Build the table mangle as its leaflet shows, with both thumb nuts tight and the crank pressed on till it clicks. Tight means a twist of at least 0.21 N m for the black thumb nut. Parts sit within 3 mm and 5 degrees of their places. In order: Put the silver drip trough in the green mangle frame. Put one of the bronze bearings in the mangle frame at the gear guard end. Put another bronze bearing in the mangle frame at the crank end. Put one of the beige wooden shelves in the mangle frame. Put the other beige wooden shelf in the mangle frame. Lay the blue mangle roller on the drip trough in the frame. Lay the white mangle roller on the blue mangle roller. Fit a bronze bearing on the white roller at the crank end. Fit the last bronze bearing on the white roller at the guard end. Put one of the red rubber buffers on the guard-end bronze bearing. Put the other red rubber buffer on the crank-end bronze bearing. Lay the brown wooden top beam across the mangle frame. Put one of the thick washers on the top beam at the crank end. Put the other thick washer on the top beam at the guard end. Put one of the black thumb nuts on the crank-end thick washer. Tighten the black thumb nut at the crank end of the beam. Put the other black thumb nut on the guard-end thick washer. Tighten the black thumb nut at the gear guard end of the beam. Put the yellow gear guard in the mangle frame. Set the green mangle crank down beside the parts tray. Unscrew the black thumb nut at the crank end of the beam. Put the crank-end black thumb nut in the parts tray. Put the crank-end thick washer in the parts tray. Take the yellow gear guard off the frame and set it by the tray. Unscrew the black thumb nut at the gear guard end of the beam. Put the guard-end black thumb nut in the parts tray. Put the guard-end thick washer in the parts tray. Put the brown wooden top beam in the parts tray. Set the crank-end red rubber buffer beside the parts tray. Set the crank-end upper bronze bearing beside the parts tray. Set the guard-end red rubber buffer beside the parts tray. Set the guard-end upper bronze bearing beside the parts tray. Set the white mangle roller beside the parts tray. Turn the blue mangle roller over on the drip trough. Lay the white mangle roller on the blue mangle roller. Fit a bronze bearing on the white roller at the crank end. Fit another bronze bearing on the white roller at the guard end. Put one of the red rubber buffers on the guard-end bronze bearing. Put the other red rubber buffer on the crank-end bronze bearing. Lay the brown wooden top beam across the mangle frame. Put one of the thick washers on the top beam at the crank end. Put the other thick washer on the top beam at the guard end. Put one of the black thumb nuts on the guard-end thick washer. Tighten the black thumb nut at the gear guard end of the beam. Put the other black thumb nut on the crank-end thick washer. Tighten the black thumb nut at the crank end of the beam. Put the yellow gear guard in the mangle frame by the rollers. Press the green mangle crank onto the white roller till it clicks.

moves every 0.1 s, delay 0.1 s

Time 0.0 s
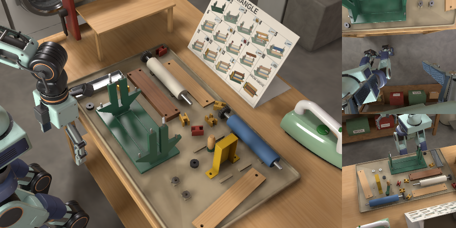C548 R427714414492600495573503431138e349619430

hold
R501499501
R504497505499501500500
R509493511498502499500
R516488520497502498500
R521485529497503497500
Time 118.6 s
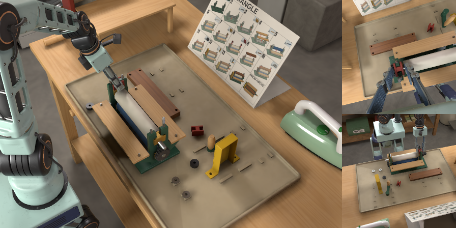C548 R451733494528594518556499417038e410617411

R510471497499502501500
R520467493498505503504
R533481490498508505500
R543498487497509505500
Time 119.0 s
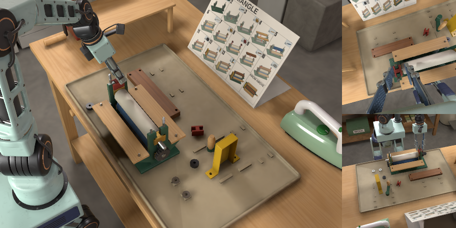C548 R459721491525596515550500414042e411616407

R547512487497509505500
R548518486497509505500
R547520486497508505500e511507535
R547520486498508505500e514509536
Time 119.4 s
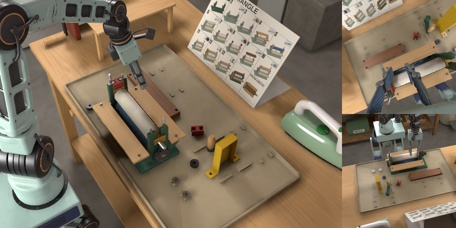C548 R477727486519598508540500408042e416619420

R545519487498508504500
R546519485498509504500
R546519486499509505500
R546520486499509505500
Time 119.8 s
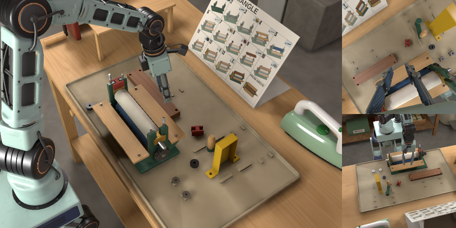C548 R497735480512599503528500404042e427625435

R544523487499508505500
R540527488499508504500
R531531491499508504500
R522532494500507504500
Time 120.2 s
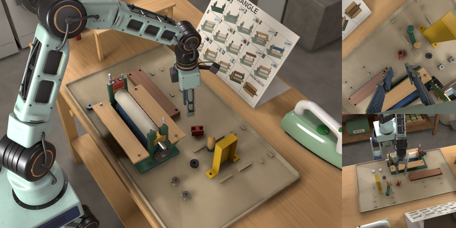C548 R515746475504600500516500401042e443635444

R513528497500505503500
R506521498500504501500
R502513500
R500508500
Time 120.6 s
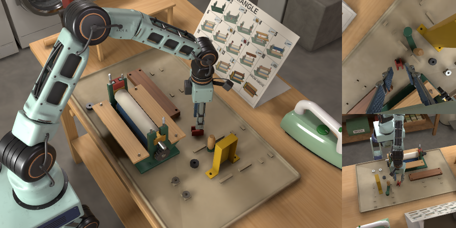C548 R520757473500600500508500400042e449642448

R500504500500500500500
R500502500
hold
hold
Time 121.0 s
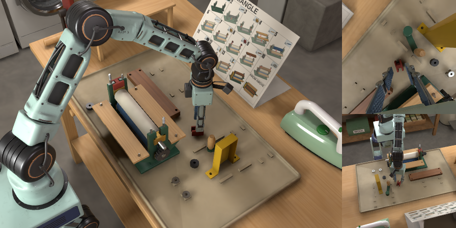C548 R520759473499600500508500400042e450642448

hold
R499508500
R499516500500499500500
R500520500
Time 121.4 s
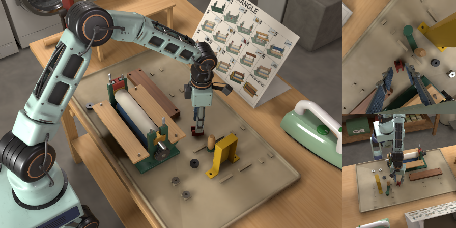C548 R519763473499600500509500400042e451643449

R500517500
R500512500501499500500
R500508500
R500504500500500500500
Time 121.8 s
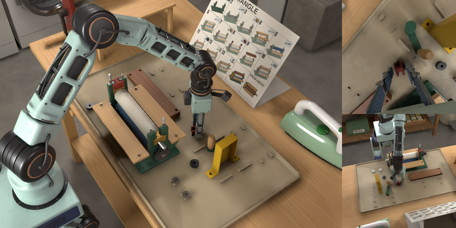C548 R519768473499600500510500400042e453646449

R500502500
hold
R500500500
R500500500500500500460
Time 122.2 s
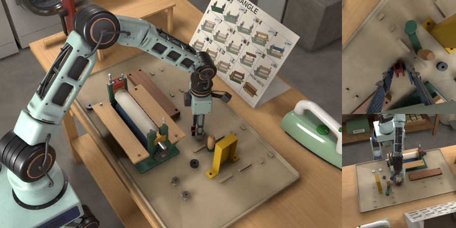C548 R519768473499600500510500400042e453646450

R500500500500500500460
R500500500500500500460
hold
hold
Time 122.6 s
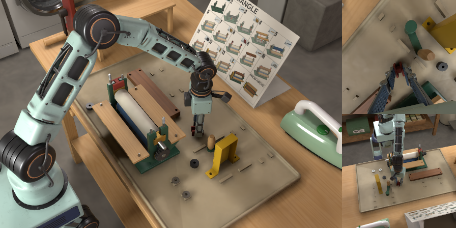C548 R519768473499600500510500400025e453646450

hold
R500499500
R500494500
R500487500
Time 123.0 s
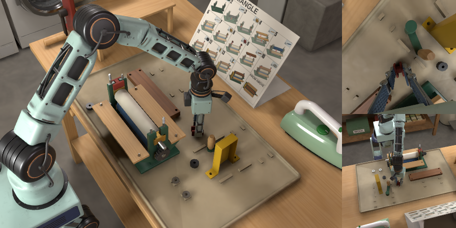C548 R519768473499600500510500400025e453645450

R500476500500498500500
R500468499500496500500
R499459499500495500500
R498453499500494501500
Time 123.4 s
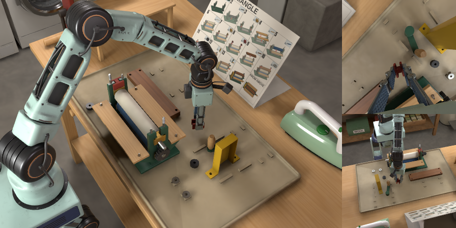C548 R519754473500600500514501401025e449639445

R495450496500493501500
R492451492499492500500e482482485
R487452488499492500500e478480482
R482456484500493501500
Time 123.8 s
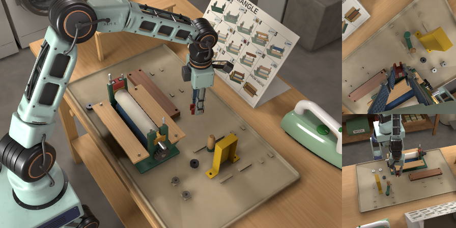C548 R516733470500600500526500403025e440631438

R478459479500493501500
R475462476499492501500
R473464475499493501500
R473465475500493501500
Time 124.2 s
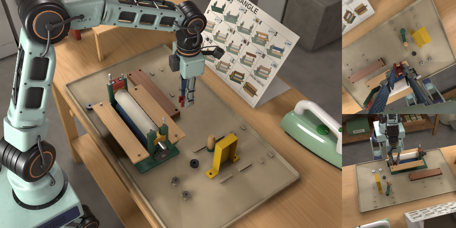C548 R504714459500600501537501407025e429622424

R472465475500493501500
R472467474499492501500
R470474473499492501500
R470485473499493501500
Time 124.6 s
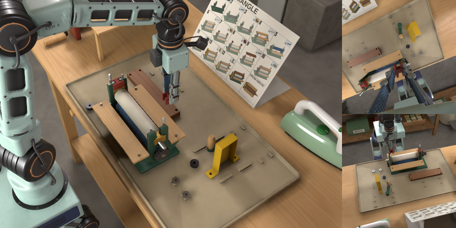C548 R493702449500600501546501411025e417617407

R478511480499493501500
R488537489499493501500
R496546497499494500500
R499542499500496500500
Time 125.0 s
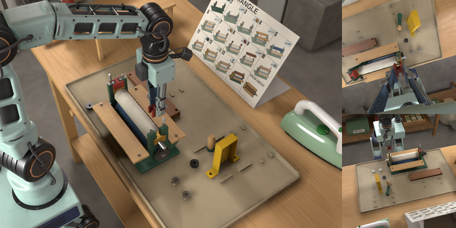C548 R487713443499600499555500417025e414616402

R500531500
R500523500
R500514500
R500508500
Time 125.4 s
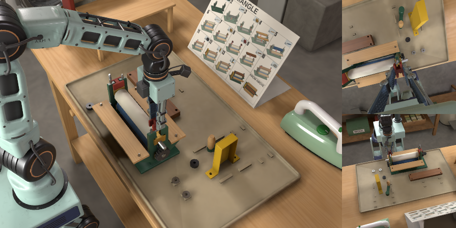C548 R487724443499600500556501417025e417616406

R500504500
R500502500
hold
hold
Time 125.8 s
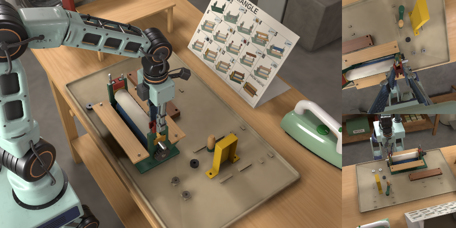C548 R487725443499600500556501417025e417617406

R500500500
R500502500
R500504501
R500505501
R500505501
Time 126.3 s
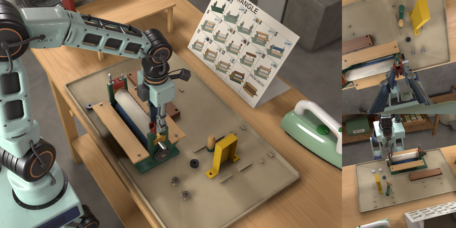C548 R487726443499600500556501417025e418617407

R500505500
R500505500
R500505500
R500505500499499499500
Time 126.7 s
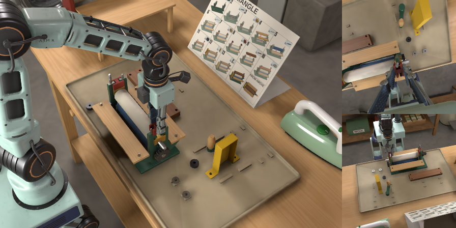C548 R487729443499600500556500417025e418617408

R500505500
R500504500500500500500
hold
hold
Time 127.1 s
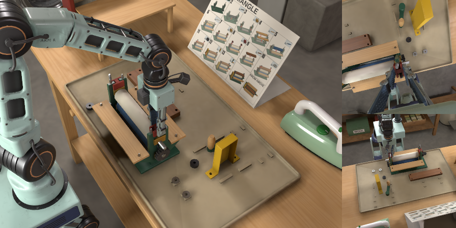C548 R487730443499600500557500418025e419617409

hold
R500504500
R500508500
R500509500
R500506500
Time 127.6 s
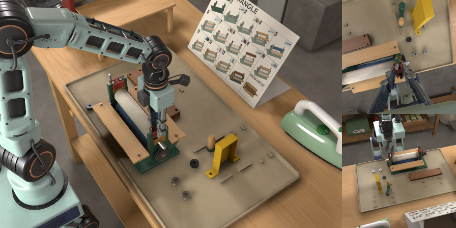C548 R487732443499600500557500418025e420617410

R499503500
R499502500500500500515
R500501500500500500513
hold
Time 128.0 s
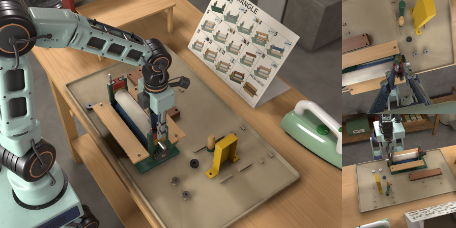C548 R487734443499600499557500418036e420617411

hold
R500498500
R500490500
R500480500500501500500
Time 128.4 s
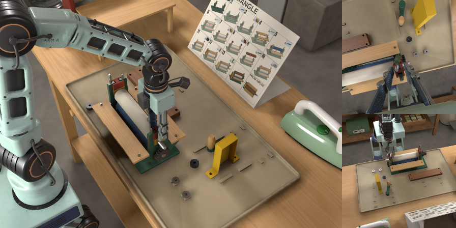C548 R487733443499600499557500418038e419617410

R499467500500507500500
R499458502500513500538
R498455509500516500500
R497460519500518501500
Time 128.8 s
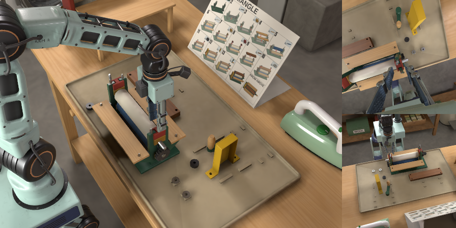C548 R487715445500600500543500410052e415616403

R495477533500519501500
R494495544500519501500
R493509549500519500500
R493516548500519500500
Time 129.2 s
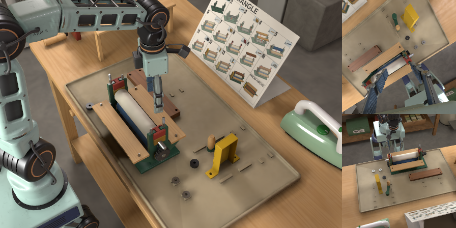C548 R484711462500600499516499401076e417617410

R492518546500518500500
R492518546501518500500e507507533
R493518547501518500500
R493517546501518500500
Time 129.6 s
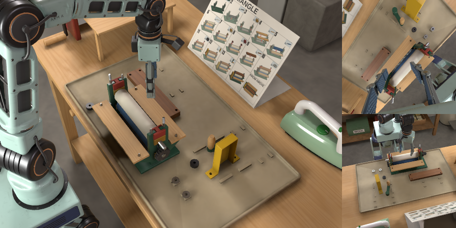C548 R481719482499600499488499401076e421620425

R493518546501519500500
R493518546501519500500
R493518547501518499500
R493518546501518499500
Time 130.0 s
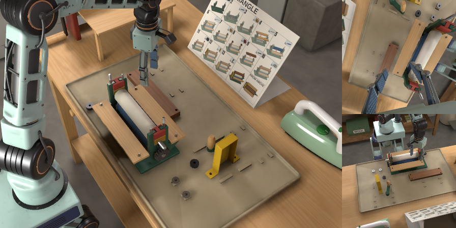C548 R478725499499600499464498407076e424627440

R494521543501518500500
R494526541501519500500
R496534533501519500500
R496540525501518500500
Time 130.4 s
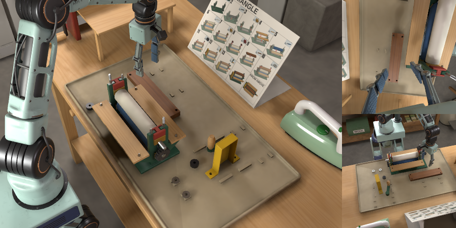C548 R475736518499600498439498421076e425637455

R498542515502517499500
R500539508502515499500
R500532502501512500500
R501524500501509500500
